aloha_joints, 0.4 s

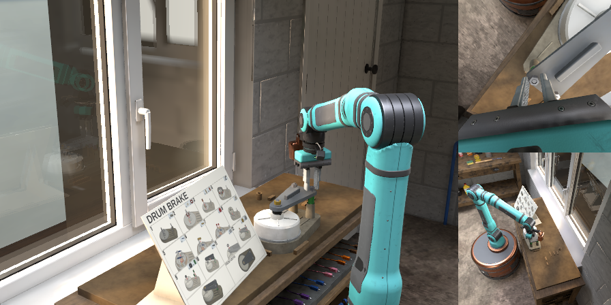R joints 45 -7 116 0 71 -10, 419 -357 874, -1 0 -100, 56 83 -1, 24. Base. Camera -388 1252 1564, 55 -78 -31, -82 -58 1
[0.780, -0.124, 2.028, -0.007, 1.237, -0.182, 0.22, 0.000, 0.000, 0.000]

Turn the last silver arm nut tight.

[0.783, -0.125, 2.029, -0.001, 1.237, -1.268, 0.22, 0.000, 0.000, 0.000]
